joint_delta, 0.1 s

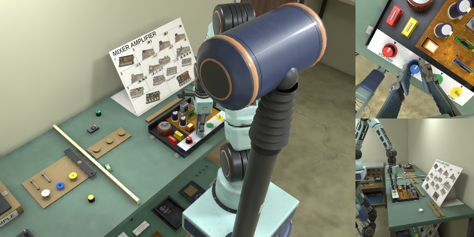R joints 34 27 0 124 1 29 -84, 361 -216 910, 1 0 -100, 77 -64 0, 21. Torso joints 397. Base. Camera -273 573 1904, 51 -53 -68, -72 -70 1

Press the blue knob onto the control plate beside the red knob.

R501500501497501506499514 B500500500
